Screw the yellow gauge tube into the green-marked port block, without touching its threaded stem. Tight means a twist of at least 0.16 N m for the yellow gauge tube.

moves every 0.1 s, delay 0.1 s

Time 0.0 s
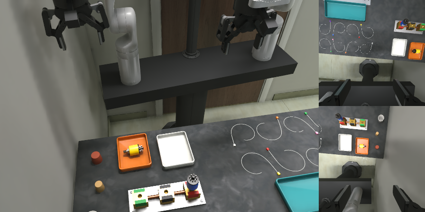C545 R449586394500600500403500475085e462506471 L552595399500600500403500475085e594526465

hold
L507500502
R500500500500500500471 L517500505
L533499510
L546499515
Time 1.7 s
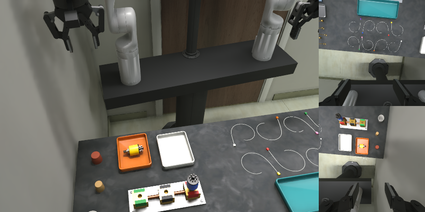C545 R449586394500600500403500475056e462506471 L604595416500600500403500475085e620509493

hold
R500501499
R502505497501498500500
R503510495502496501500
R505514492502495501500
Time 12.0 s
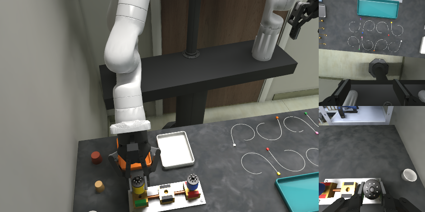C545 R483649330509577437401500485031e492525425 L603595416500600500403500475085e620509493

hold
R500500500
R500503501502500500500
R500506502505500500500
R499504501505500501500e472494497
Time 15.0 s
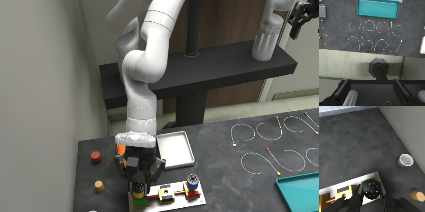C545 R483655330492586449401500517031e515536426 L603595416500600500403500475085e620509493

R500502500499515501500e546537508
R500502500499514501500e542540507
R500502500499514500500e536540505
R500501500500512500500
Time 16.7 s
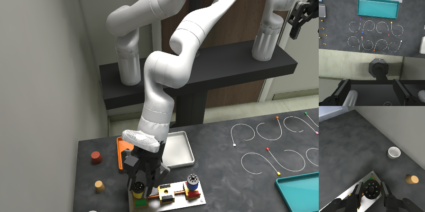C545 R483654330476585453411500546045e541559430 L603595416500600500403500475085e620509493

hold
R500501500502498500500
R500502500505494501500
R499502499509489503500
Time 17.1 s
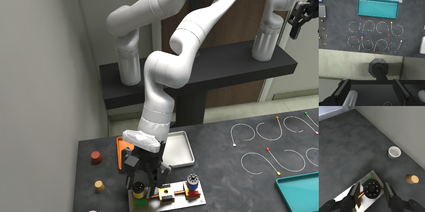C545 R483655330476586454411499545052e541559430 L603595416500600500403500475085e620509493

R499502500512484503500
R499501499514480503500
R499501499515477503500
R501501499514476503500
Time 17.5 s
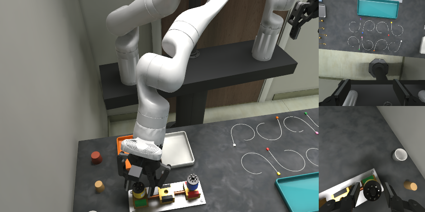C545 R483655330481591464403489522052e534556423 L603595416500600500403500475085e620509493

R499501500513476503500
R500501500512475502500
R500501499511474501500e479497483
R500501499510474501500
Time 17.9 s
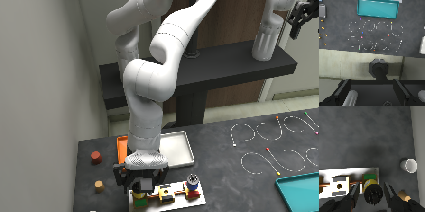C545 R483656330488597477403483482052e524552415 L603595416500600500403500475085e620509493

R499502500509474501500
R500501500508474500500
R500500500507474500500
R500501500507473500500
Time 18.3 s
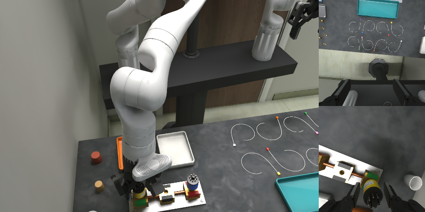C545 R483656329493599487419487443052e515551409 L603595416500600500403500475085e620509493

R500501500506473500500
R500501500505473500500
R501500500504473500500
R500500500503473499500
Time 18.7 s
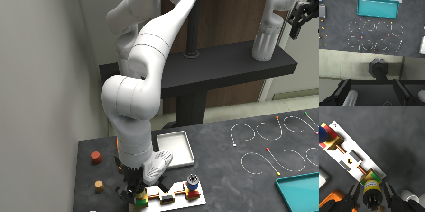C545 R483657330497600494449494414052e508551405 L603595416500600500403500475085e620509493

R500500500503473499500
R500500500502472500500
R501500500502472500500
R499500500501473500500
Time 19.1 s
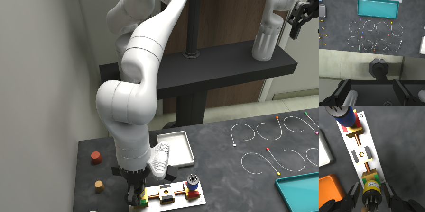C545 R483657330499600498490498401052e503549403 L603595416500600500403500475085e620509493

R499500500501473499500
R501500501501472499500
R500501500501472500500
R501500500500474500500
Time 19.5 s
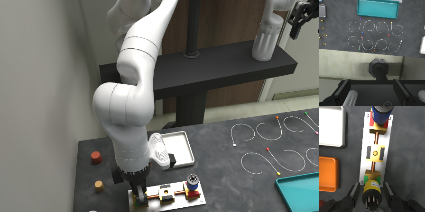C545 R483657330500600500532500405052e498548401 L603595416500600500403500475085e620509493

R499499499500476500500
R499500500500480500500e497499500
R501500500500485500500
R500500500500491500500
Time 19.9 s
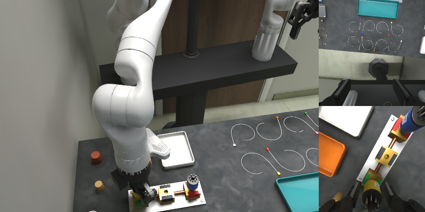C545 R483657329500600500564500423052e495547401 L603595416500600500403500475085e620509493

hold
hold
hold
hold
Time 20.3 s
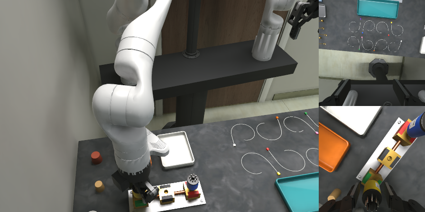C545 R483657329500600500570500429052e495547401 L603595416500600500403500475085e620509493

R500500501500500500460
R501500501500500500460
R501500500500500500460
hold
hold
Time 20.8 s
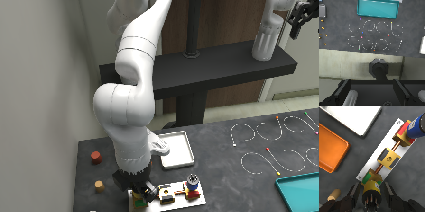C545 R483657330500600500570500429052e495546401 L603595416500600500403500475085e620509493

R499501500500500500460
R500500500500500500464
hold
hold
hold
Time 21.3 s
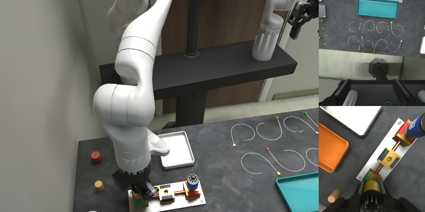C545 R483657330500600500570500429030e495547401 L603595416500600500403500475085e620509493

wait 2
R500500500500511500500
R500500500500523500500
R500500500500527500500
R500500500500526500500
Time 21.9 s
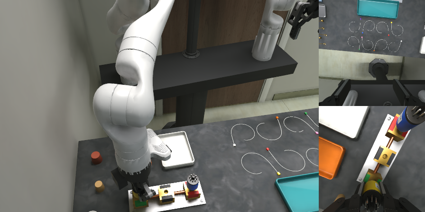C545 R483657330500600500553500415030e496547401 L603595416500600500403500475085e620509493

R500500500500526500500
R500500500500527500500
R500500500500527500500
R500500500500526500500
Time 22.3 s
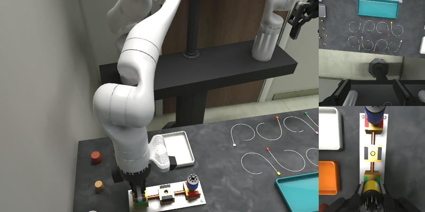C545 R483657330500600500514500401030e499549401 L603595416500600500403500475085e620509493

R500500500500526500500
R500500500500526500500
R500500501500526500500
R500500501500526500500
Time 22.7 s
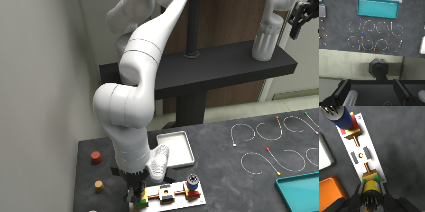C545 R483657329500600500474500403030e502551401 L603595416500600500403500475085e620509493

R500500501500526500500
R500500501500526500500
R500500501500526500500
R500500501500526500500
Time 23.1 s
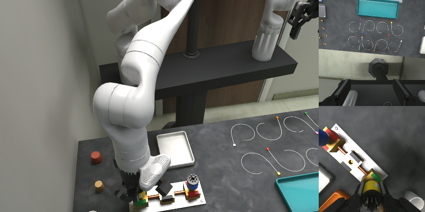C545 R483657329500600500438500421030e505553401 L603595416500600500403500475085e620509493

R500500501500527500500
R500500501500527500500
R500500501500526500500
R500500501500526500500e509508500
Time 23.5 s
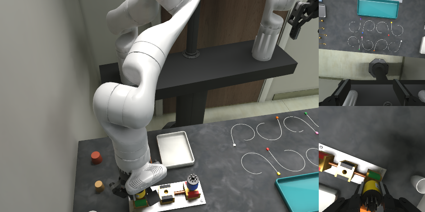C545 R483657329500600500412500453030e508555401 L603595416500600500403500475085e620509493

R500500501500526500500
R500500501500526500500
R500500501500526500500
R500500501500526500500
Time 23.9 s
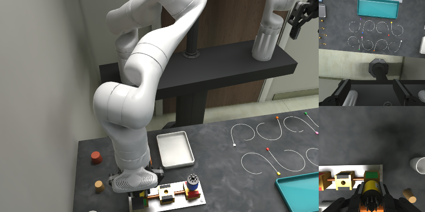C545 R483657329500600500400500491030e511558401 L603595416500600500403500475085e620509493

R501500501500527500500
R501500501500527500500
R501500501500526500500
R501500501500526500500
